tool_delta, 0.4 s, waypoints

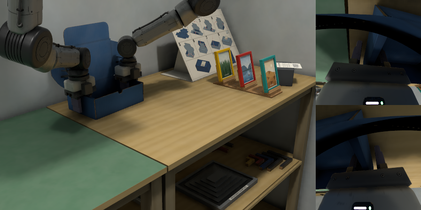R -121 458 1320, 0 100 0, 67 0 74, 32. L -272 458 1152, 1 100 0, 67 -1 74, 32. Base. Camera 488, -1 37 93, 100 2 0

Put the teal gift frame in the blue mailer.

R468527413504496470500 L481476395 B500500500
